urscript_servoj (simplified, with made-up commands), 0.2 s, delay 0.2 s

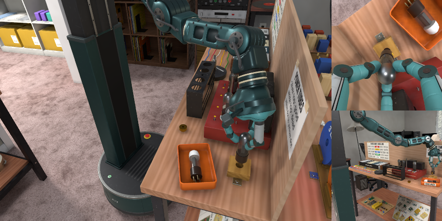R joints 22 50 46 -19 -60 -150, 637 -255 125, 0 0 -100, -68 74 0, 24, tips 0 -20 151, 17 10 151, -18 10 152. Torso joints 745. Camera 712 -711 558, -45 65 -61, 85 53 -6
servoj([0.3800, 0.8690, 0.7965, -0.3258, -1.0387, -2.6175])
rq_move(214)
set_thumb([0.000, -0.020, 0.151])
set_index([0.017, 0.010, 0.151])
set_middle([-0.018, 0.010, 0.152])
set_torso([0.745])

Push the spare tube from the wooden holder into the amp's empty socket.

servoj([0.3801, 0.8678, 0.8231, -0.3211, -1.0637, -2.6270])
rq_move(239)
set_thumb([0.000, 0.007, 0.135])
set_index([-0.017, -0.010, 0.125])
set_middle([0.017, -0.009, 0.124])
